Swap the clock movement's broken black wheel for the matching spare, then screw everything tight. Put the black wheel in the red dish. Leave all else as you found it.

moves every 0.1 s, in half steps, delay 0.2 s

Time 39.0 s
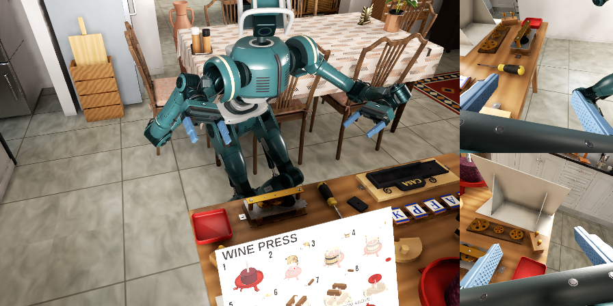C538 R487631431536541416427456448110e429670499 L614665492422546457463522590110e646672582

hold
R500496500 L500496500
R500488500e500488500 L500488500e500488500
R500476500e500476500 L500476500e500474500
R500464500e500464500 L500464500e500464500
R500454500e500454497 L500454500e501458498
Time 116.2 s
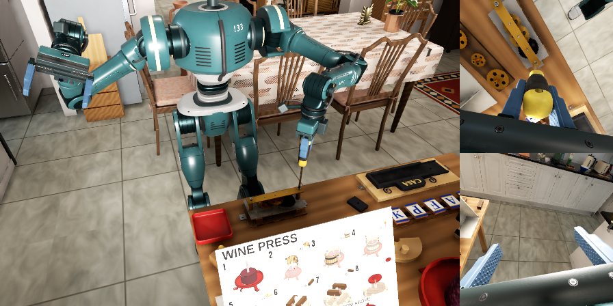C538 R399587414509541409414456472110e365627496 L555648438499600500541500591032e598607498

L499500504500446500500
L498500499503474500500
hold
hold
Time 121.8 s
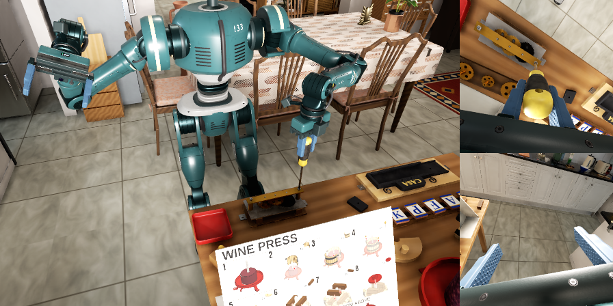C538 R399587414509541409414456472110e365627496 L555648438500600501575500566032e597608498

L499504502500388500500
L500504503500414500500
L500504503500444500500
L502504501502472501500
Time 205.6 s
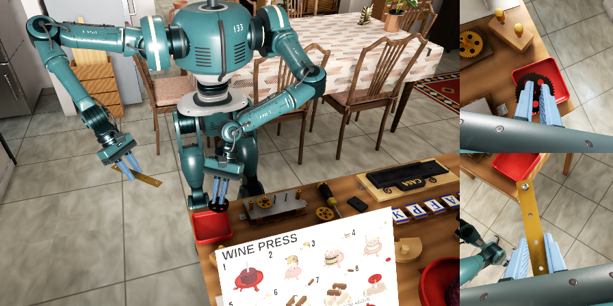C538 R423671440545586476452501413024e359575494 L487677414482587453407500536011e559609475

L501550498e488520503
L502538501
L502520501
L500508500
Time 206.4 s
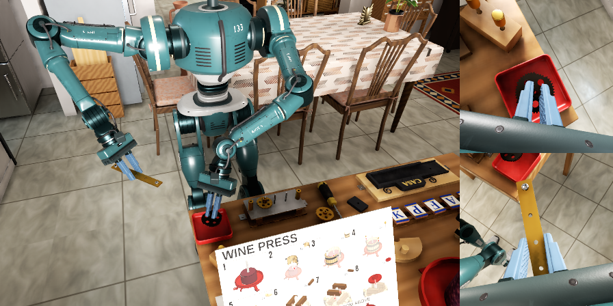C538 R423671440545586476452501413024e359575494 L483690412480586454408500539011e553615476

L497538500
L498530499
L500522500
L499516502
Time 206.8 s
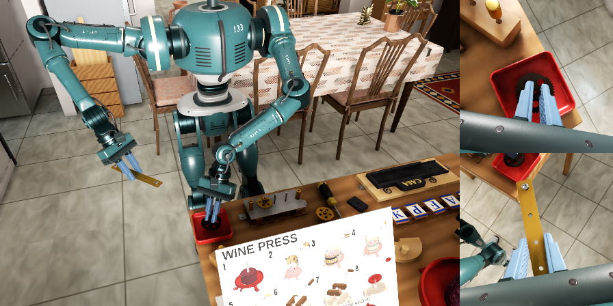C538 R423671439545586476452501413024e359575494 L482696412480586454408500539011e550619477

L500508500
hold
hold
hold
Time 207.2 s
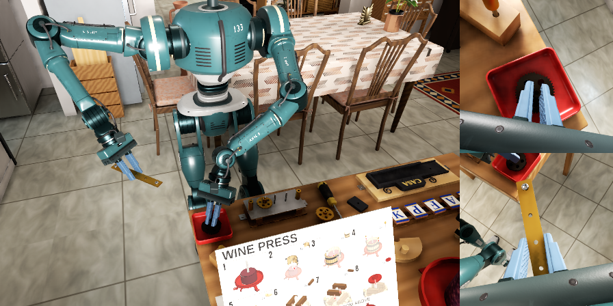C538 R423671440545586476452501413024e359575494 L482699412480586454408500539011e549621477

L500500500500500500515
hold
hold
hold
L500484500
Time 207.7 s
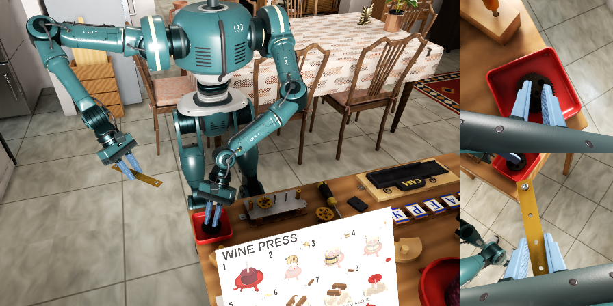C538 R423671440545586476452501413024e359575494 L482699412480586453408500539021e549621477

L500458500
L504432498
L509414494
L528422479498494499508
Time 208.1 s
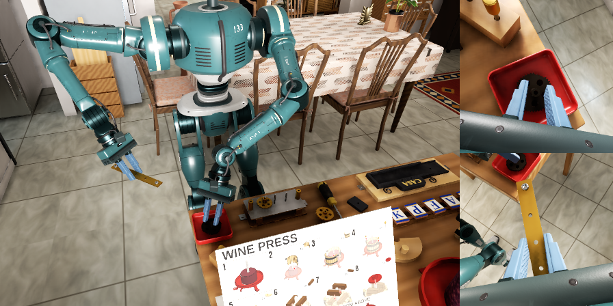C538 R423671440545586476452501413024e359575494 L482694412480586453408500539026e552616476

L555454459497488500500
L574484443496482502500
L582496436494482501500
L582498436494482501500
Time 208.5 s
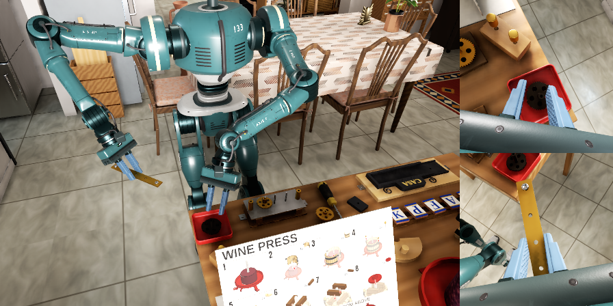C538 R423671440545586476452501413024e359575494 L488681408482586452407500536034e557611475

L583498437494482501500
L581500438494482501500
L579500439494484501500
L569508446496486502500
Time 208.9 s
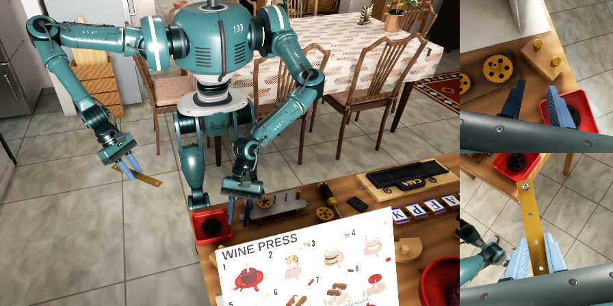C538 R423671440545586476452501413024e359575494 L506680394488584447403501523034e560611476

L551524461496488502500
L531536478
L512536491
L501526498
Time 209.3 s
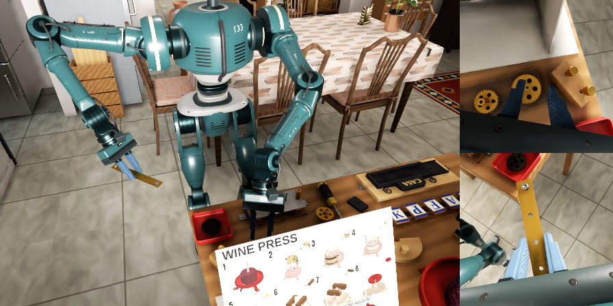C538 R423671440545586476452501413024e359575494 L520682383493582443401500512034e559614477

hold
L500502500
L500500500
hold
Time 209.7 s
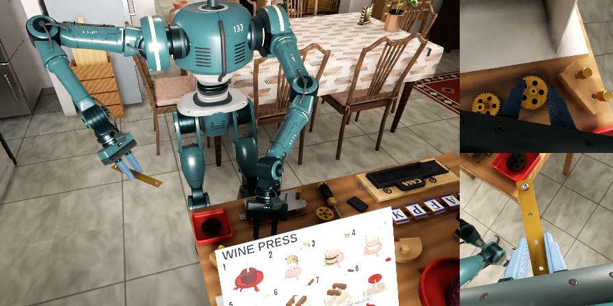C538 R423671440545586476452501413024e359575494 L522688382493582443401500512034e556617477

L500510500
L501528498
L502540497
L502540497
L500526497
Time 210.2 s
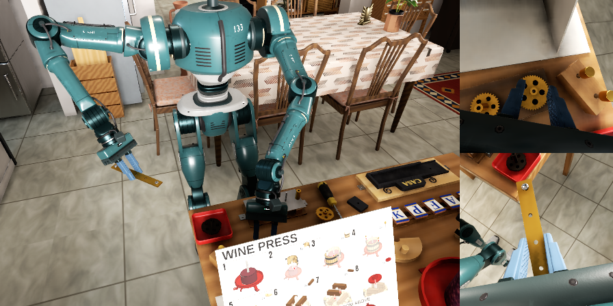C538 R423671440545586476452501413024e359575494 L522692382493582443401500512034e553620477

L500512500
hold
hold
L502500501500498500466
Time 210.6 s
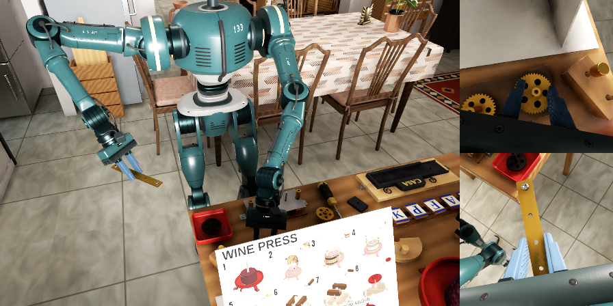C538 R423671440545586476452501413024e359575494 L522696382493582443401500512034e550622478

hold
hold
hold
hold
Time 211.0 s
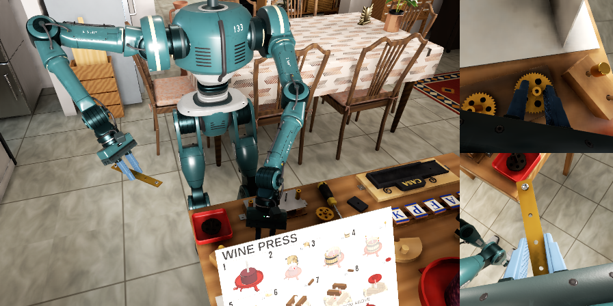C538 R423671440545586476452501413024e359575494 L522697382494582443401500511019e550622478

hold
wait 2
L500470500e522476494
L500438500e542456491
L500416500
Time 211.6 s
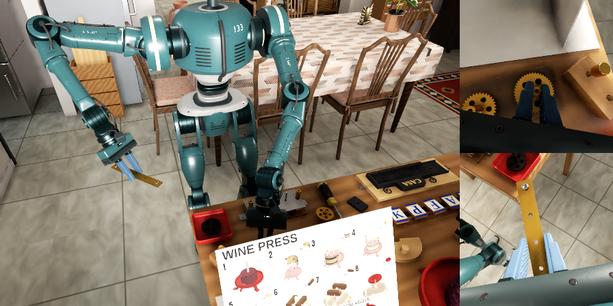C538 R423671440545586476452501413024e359575494 L522696382494582443401500511011e550622478

L502416507
L515436533500498500500
L530458564500496500500
L539482588500494500500
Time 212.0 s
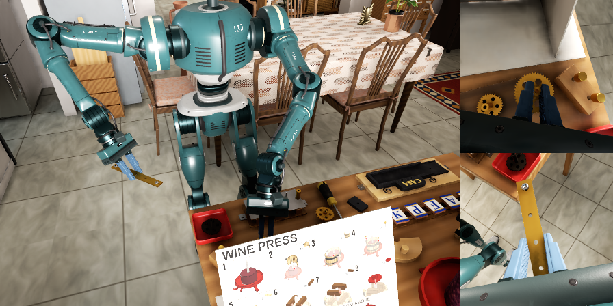C538 R423671440545586476452501413024e359575494 L522681382494582443401500511011e559612476

L542496598500492500500
L543504604500492500500
L543504604502492501500
L544502602502492501500
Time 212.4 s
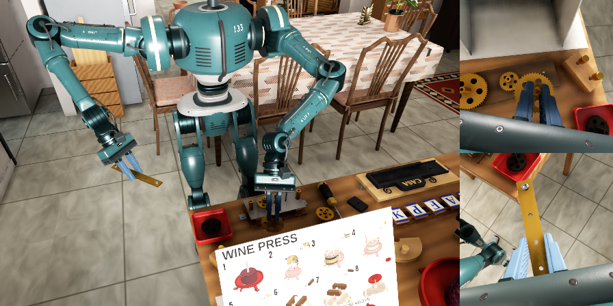C538 R423671440545586476452501413024e359575494 L529675399496581442400500507011e579607483

L545504600501492498500
L543504596501492498500
L536506583502494501500
L525512558502496501500
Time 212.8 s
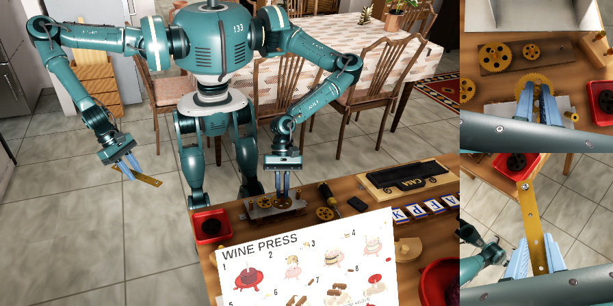C538 R423671440545586476452501413024e359575494 L539675420500581441400500501011e595606495

L514518535
L507514515501498498500
L502506507
hold
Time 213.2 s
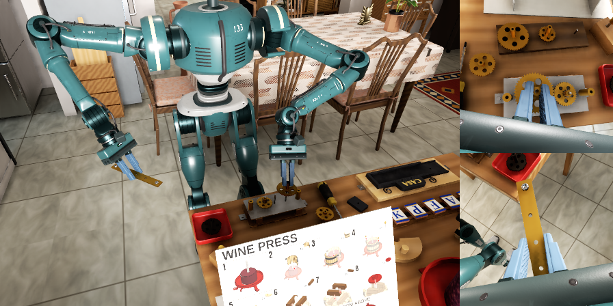C538 R423671440545586476452501413024e359575494 L544678433501581442400500498011e602607504

hold
L501502498
L501506498
L500510500
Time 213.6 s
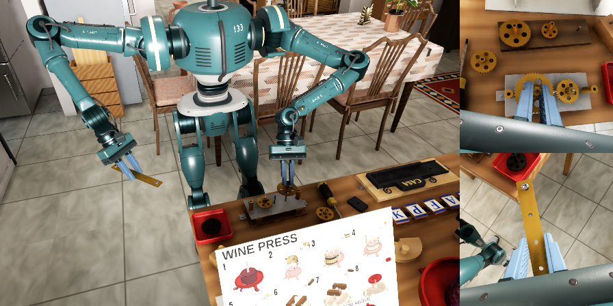C538 R423671440545586476452501413024e359575494 L544678434502582442400500497011e602608504

L499510502499500502500
L499512502
L502512501
L500512500
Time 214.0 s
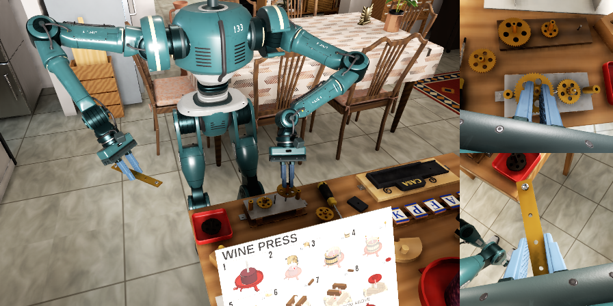C538 R423671440545586476452501413024e359575494 L544680434501581442400500497011e602608504

L500510500
L500510500
L500512500
L500512500
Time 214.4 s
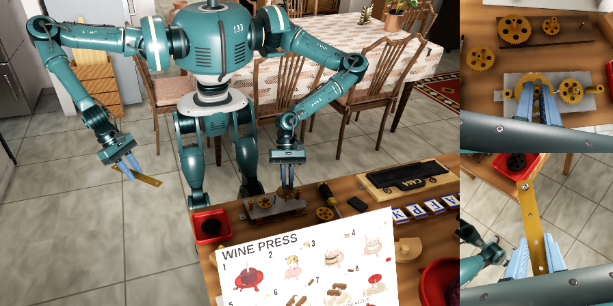C538 R423671440545586476452501413024e359575494 L545682434501581442400500497011e602610504

L500512500
L500510500
L500512500
L500512500
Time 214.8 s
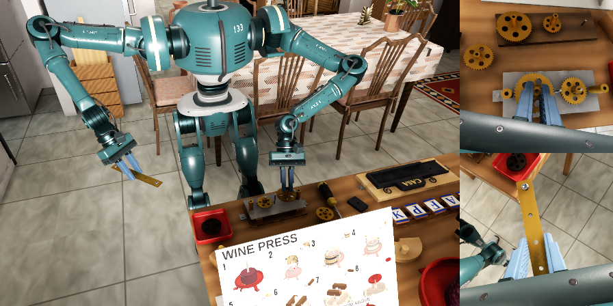C538 R423671440545586476452501413024e359575494 L545685434501581442400500497011e601611504

L500512500
L500510500
L500512500
L500512500
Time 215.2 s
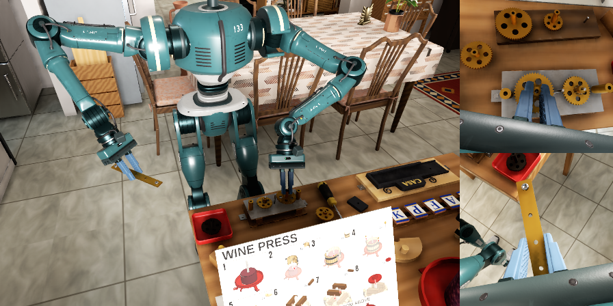C538 R423671440545586476452501413024e359575494 L545688434501581442400500497011e601613504

L500512500
L500510500
L500512500
L500510500
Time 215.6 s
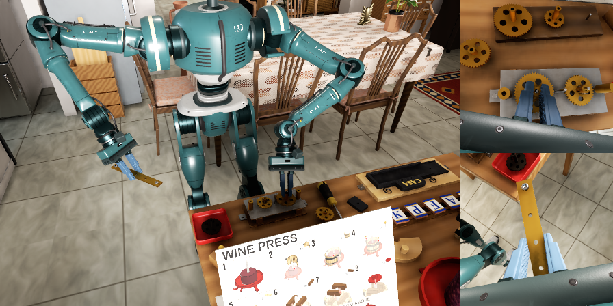C538 R423671440545586476452501413024e359575494 L545690434501581442400500497011e600614504

L500500500
hold
hold
hold
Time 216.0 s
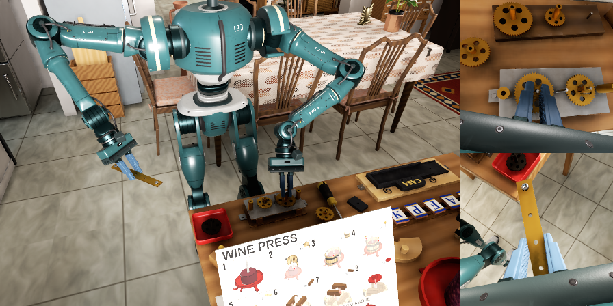C538 R423671440545586476452501413024e359575494 L544691434501581442400500497011e600615504

hold
hold
L500500500500500500515
hold
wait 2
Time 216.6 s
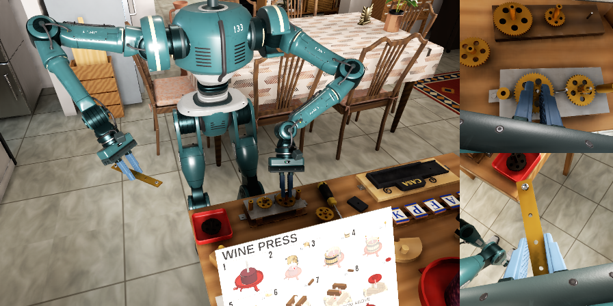C538 R423671440545586476452501413024e359575494 L544691434501581442400500497015e600615504

hold
L500482500
L503454500500500500508
L524444491503494500500
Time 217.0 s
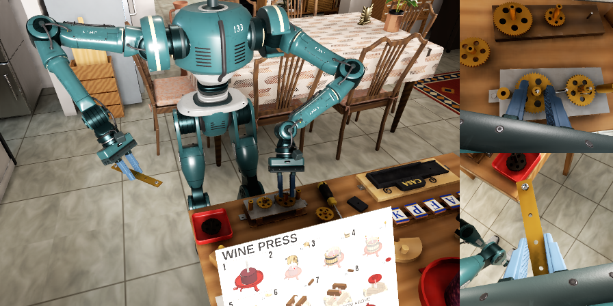C538 R423671440545586476452501413024e359575494 L544691434501581442400500497026e600614504

L557456477504488501500
L581476468507482500500
L593490464509480502500
L592500463509480502500
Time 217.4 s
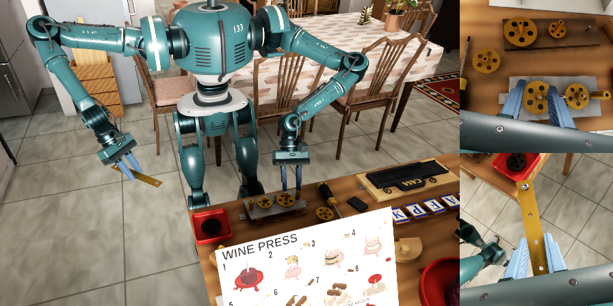C538 R423671440545586476452501413024e359575494 L550682431504582443400500493034e603609505

L590504465507480500500
L570516472506484502500
L547534483504490501500
L523544492
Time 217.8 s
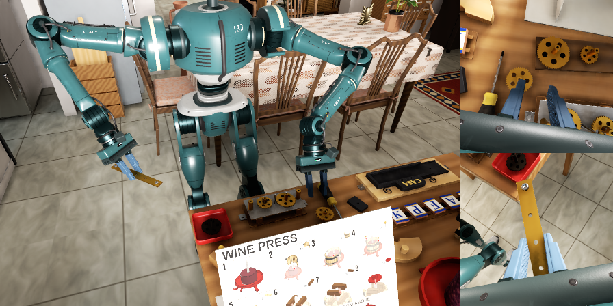C538 R423671440545586476452501413024e359575494 L569681424511586449402500479034e605605507

L510540497500498500500
L501526498
hold
hold
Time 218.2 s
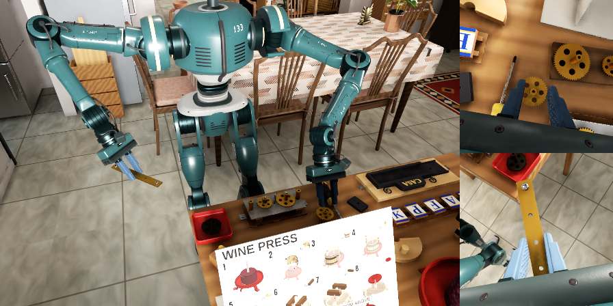C538 R423671440545586476452501413024e359575494 L576688421513587452403499474034e604608506

hold
L500516500498500499500
L500534500
L500540500
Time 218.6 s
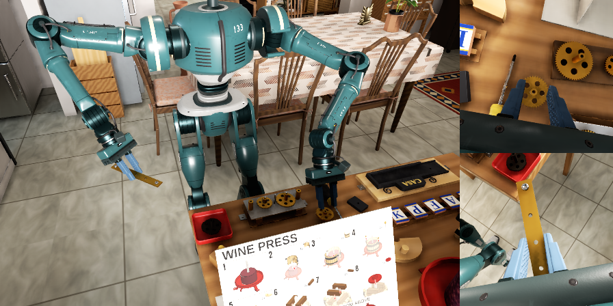C538 R423671440545586476452501413024e359575494 L576690421513587452404499474034e603609506

L501532498
L500518500
hold
hold
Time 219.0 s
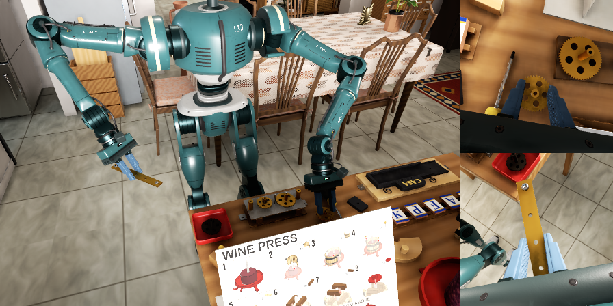C538 R423671440545586476452501413024e359575494 L576697421513586451404500474034e601613505

L500500500500500500466
hold
hold
hold
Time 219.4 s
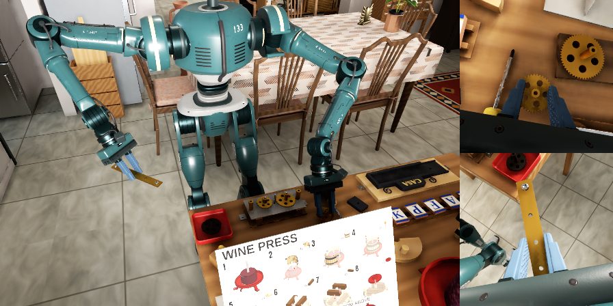C538 R423671440545586476452501413024e359575494 L576698421513586451404500474031e601613505

hold
hold
hold
hold
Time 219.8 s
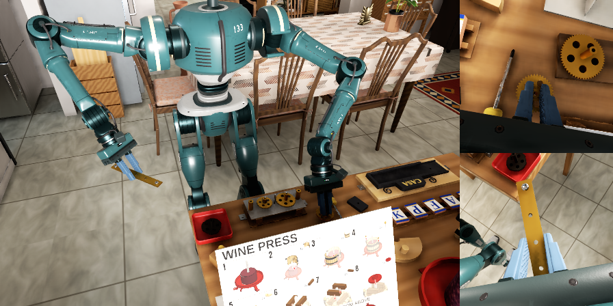C538 R423671440545586476452501413024e359575494 L576698421513586451404500474011e601613505

L500470500
L500438500
L500414500e520450510
L498412503
L481422506500506500500
